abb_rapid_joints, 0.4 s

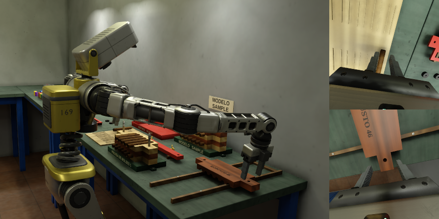R joints 79 60 -79 47 -83 89 -104, 490 -513 937, 0 20 -98, 100 0 0, 68. L joints 82 77 -92 87 -94 91 -169, 380 493 921, -19 8 -98, 0 100 8, 30. Torso joints 435. Base. Camera -403 -1316 1400, 52 83 -19, 85 -53 3
T_ROB_R: MoveAbsJ [78.8,59.8,-79.4,46.8,-83.3,89.5,-103.9], vmax, fine, tool0;
T_ROB_R: g_MoveTo 67.8;
T_ROB_L: MoveAbsJ [82.3,76.7,-92.5,86.8,-93.7,91.5,-169.0], vmax, fine, tool0;
T_ROB_L: g_MoveTo 30.3;
Set_torso [434.8];
Set_base [0.0,0.0,0.0];

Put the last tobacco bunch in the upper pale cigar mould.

T_ROB_R: MoveAbsJ [79.0,59.8,-79.4,46.8,-83.4,89.6,-103.8], vmax, fine, tool0;
T_ROB_L: MoveAbsJ [85.4,76.2,-98.4,86.4,-92.9,88.6,-168.9], vmax, fine, tool0;
Set_torso [433.4];
